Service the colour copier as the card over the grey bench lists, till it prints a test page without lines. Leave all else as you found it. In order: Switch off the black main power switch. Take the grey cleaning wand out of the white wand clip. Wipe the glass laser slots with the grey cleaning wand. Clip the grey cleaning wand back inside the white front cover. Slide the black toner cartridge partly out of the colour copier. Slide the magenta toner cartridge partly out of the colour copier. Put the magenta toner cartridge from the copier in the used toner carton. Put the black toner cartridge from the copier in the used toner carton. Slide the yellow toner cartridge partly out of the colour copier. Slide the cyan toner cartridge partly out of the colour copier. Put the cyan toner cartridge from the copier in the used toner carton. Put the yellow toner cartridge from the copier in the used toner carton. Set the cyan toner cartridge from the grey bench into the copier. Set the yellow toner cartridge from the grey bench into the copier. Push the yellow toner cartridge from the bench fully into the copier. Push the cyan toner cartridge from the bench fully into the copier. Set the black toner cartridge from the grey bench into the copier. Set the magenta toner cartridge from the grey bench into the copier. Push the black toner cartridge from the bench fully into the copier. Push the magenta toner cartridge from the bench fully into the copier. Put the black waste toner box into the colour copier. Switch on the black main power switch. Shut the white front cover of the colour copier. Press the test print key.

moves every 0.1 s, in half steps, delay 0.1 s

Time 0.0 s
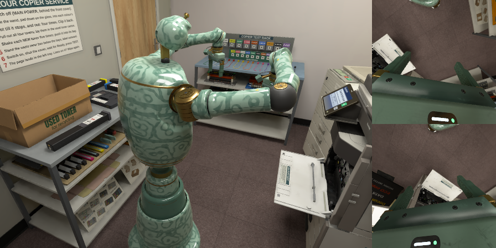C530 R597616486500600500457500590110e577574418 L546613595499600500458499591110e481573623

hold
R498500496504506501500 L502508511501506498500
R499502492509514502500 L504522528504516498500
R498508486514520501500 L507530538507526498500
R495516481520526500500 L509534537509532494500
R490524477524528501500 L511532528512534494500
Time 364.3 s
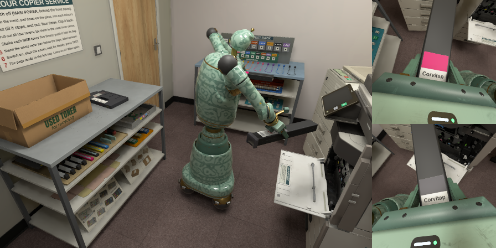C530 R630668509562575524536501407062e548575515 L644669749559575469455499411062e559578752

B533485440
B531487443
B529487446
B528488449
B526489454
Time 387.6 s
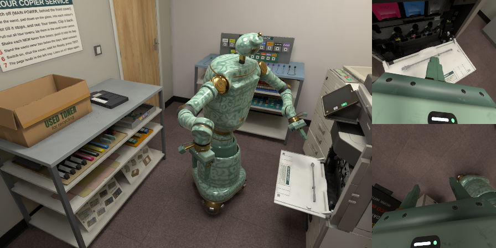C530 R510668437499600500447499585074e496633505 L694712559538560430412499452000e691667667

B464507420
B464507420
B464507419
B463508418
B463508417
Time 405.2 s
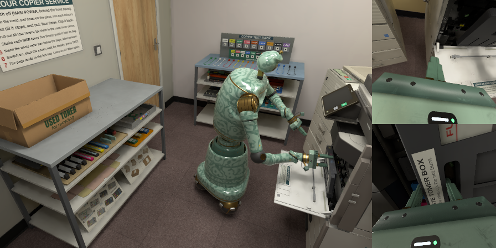C530 R728730526590485460514599494054e610718528 L727738615563560451439499421000e685695713

R527516488500500500500
R516512492502500504500
R519514492503500510500
R519518492504500511500e520490497
R515518494504500511500
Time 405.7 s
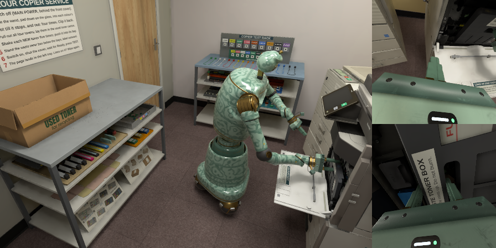C530 R736735522591490459509600496054e620716530 L727738615563560451439499421000e685695713

R512518494504500511500
R511518496504500508500
R509510494504500505500
R507508498501500506500
R504508498
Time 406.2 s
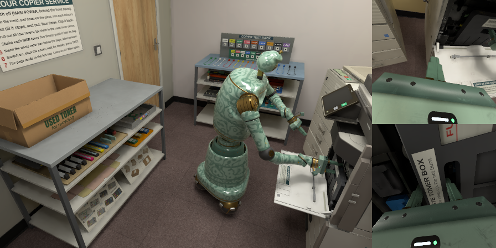C530 R740739521591500459500600501054e623714530 L726738615563560451439499421000e685695713

R500508500
hold
hold
R498510499500500503512 L517506481500496500500
L533512460502490501500
L544514443503486502500
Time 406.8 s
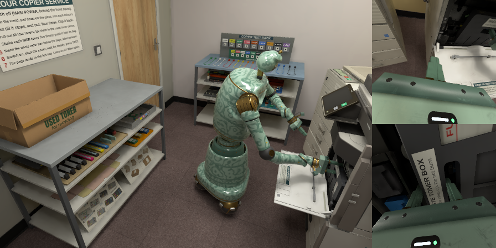C530 R740739520591500459500600501054e624714530 L728739613563560451440499420000e686697711

R495498504 L550514435502484504500
R472498514 L555516431502482504500
R447498523 L555518431503482502500
R426498524495500504500 L554518433502482501500
R415504523489500512500 L554516438500484503500
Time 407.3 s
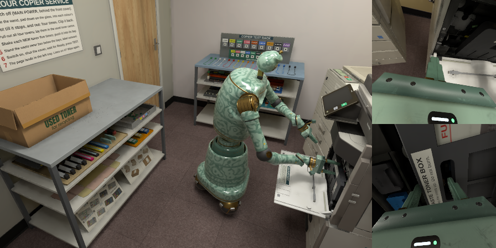C530 R735741523591502459499600501066e618717529 L742744595568563463452500412000e691706687

R420510512483500519500 L553516453500490503500
R436514499477498523500e446496469 L546514469
R441516495476496525500e455490463 L536508482
R442518494478496526500 L526502489
R440516492477496527500 L515498494
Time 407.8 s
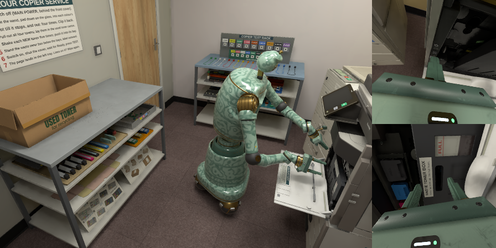C530 R715744526591512460481597485066e600718522 L755748584569565469459500409000e694705670

R442518494477494527500 L510502497
R444518495478494526500 L508500499
R442520494478494526500 L506500499
R442518494478492526500 L487492508
R444518495478490526460 L465484516
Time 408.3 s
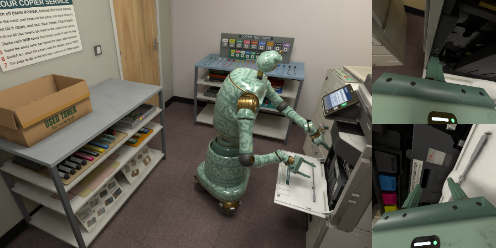C530 R698748524588526461459583463066e588714514 L756748583569565469459500409000e695705669

R442516494478490526460 L441472525502502501500
R442516494481490525460e473468467 L426460524503506502500
R441518495481488525474 L422446516502516507500
R442518494481486525500 L422434506504524511500
R442516494481486525500 L424428500506526512500
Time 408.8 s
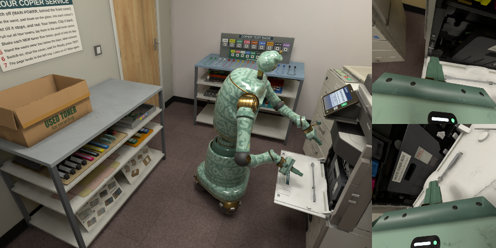C530 R682753523584540463445562443000e580706506 L741739588566567465454499411000e692706679

R439518494481486525500 L424424498506526512500
R441516495481486525500 L426422494504524511500
R441516495481484525500 L427420490504522508500
R441518495482482524500 L430418487502518507500
R441518495482482524500 L431418485502518507500
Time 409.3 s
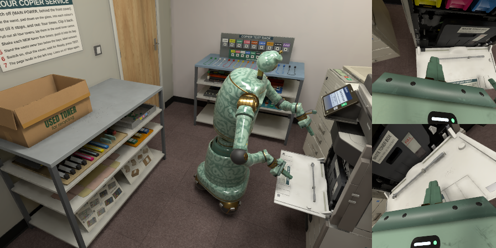C530 R666758521578553466443535426000e573697499 L721718587550574455435498424000e696702680

R439518494482482524500 L435416480502516504500
R441516495483482525500 L440414477500514503500
R439518494483480525500 L442412474499512502500e532456431
R440524497485480524500 L445410470497510500500e537440428
R445550503491486518500 L451410465496506499500e540422427
